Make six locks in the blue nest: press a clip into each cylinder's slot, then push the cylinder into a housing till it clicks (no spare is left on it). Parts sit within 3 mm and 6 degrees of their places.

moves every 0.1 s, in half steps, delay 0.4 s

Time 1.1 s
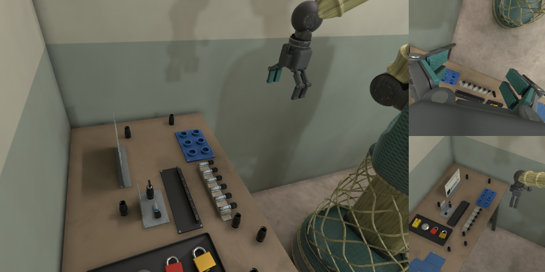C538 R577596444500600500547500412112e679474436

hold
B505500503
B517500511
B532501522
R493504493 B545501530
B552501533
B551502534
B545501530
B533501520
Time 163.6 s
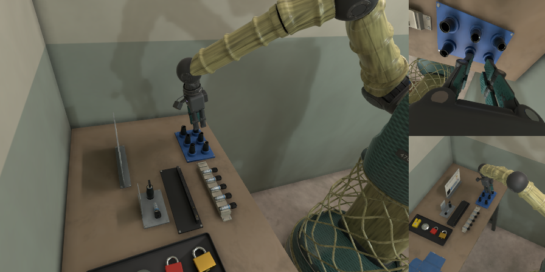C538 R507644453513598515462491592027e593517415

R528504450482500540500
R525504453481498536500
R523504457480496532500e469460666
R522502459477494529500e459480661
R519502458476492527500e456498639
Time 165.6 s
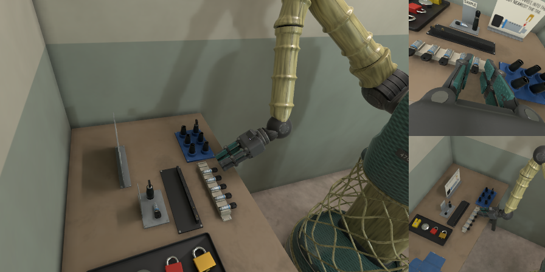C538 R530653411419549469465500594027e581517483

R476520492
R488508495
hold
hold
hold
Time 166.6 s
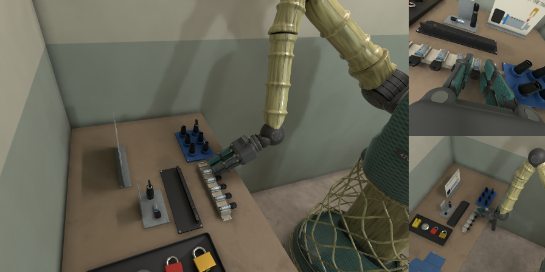C538 R524659409418550473468500595027e577522478

R500464500e525468504
R495438507502500496500e545448532
R488418519505500485500e574422543
R477424531510500472500e591406520
R468456542515500463500e586410473
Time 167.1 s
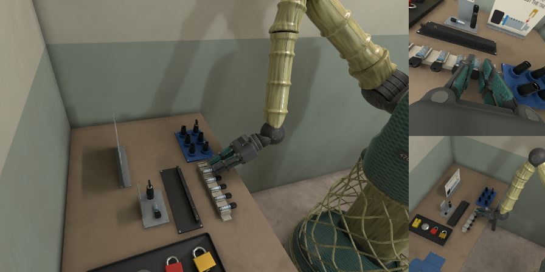C538 R524657409418550473468500595019e578521478

R462482548515500457500e573424423
R462492545515500460500e559442395
R470492541515500465500e546460378
R473492538512500468500
R471492537512500468500
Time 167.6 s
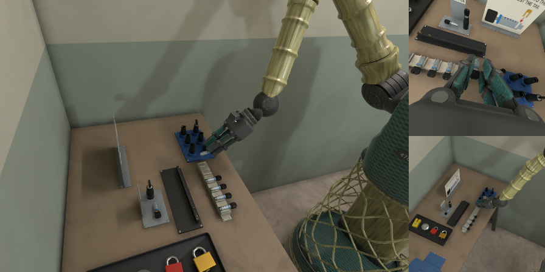C538 R519641415429566476468499595019e596501482

R470494535512500468500
R470496535513500467500
R467496544515500463500
R460494555518500454500
R456492561520500450500
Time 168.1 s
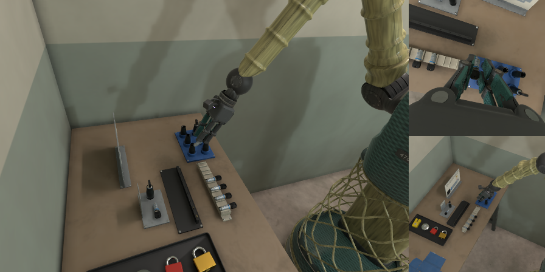C538 R511639427456588484467500594019e608492450

R454492563520498447500
R453492564520498447500
R454492566520498447500
R459498562520500450500
R462506556516500456500
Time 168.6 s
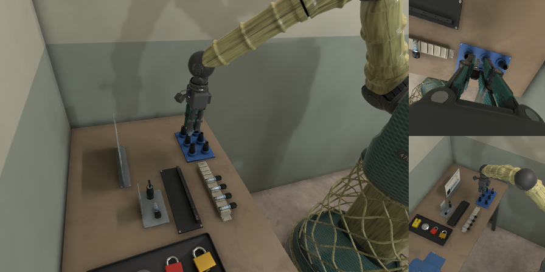C538 R499636442498600499466500594019e599507421

R472518541512500468500
R488530522505500485500
R500528508502500496500
hold
hold
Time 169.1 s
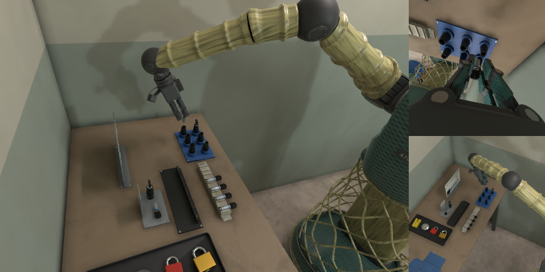C538 R489635456538591514465500594019e576535425

hold
hold
hold
hold
R503502500
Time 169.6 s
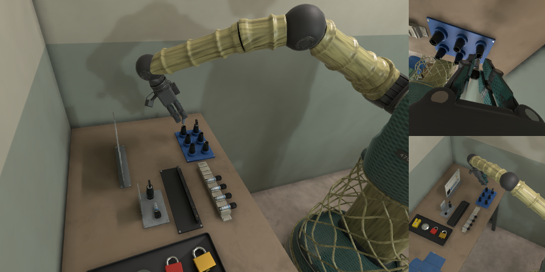C538 R487639459545588516465500594019e571542427

R504506502500500497500
R506508503499498496500
R504508504
R503508503499500499500
R503510500
R501510499
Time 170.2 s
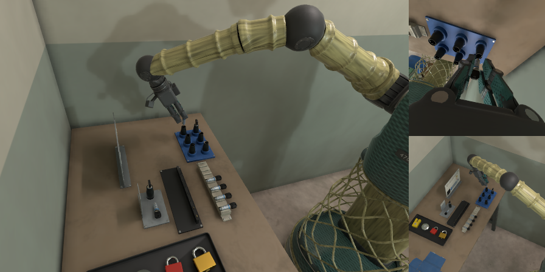C538 R488640459546587516465501594019e570542427

R500510500
R500508500
R501508499
R501508499
R501506499
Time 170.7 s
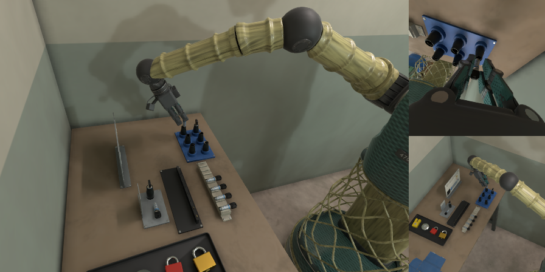C538 R488643460547587516465502594019e569544428

R500508500
R499510499
R499508499
hold
hold
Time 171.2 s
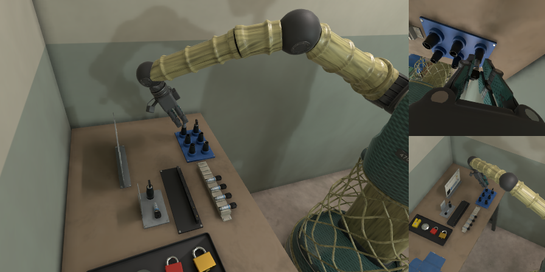C538 R488646460547587516465502594019e569545428

hold
hold
hold
R500502500
R500506500
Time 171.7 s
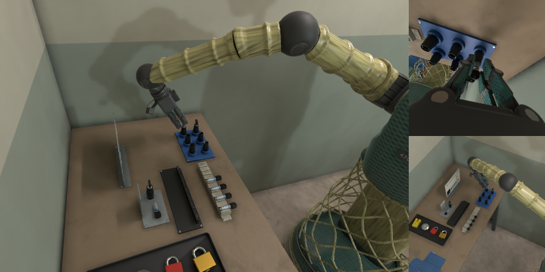C538 R488647460547587516465502594019e568546428

R500510500
R501510499
R501510499
R501508499
R500510500
R500510500
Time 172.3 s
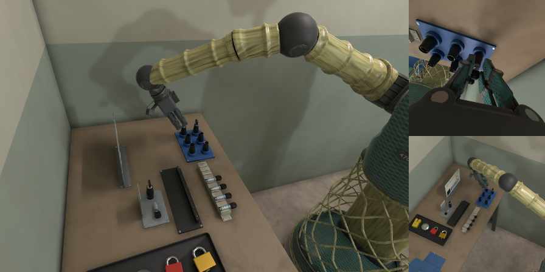C538 R488649460547587516465502594019e568547428

R501512499
R501518499
R500522500499500501500
R500526500
hold
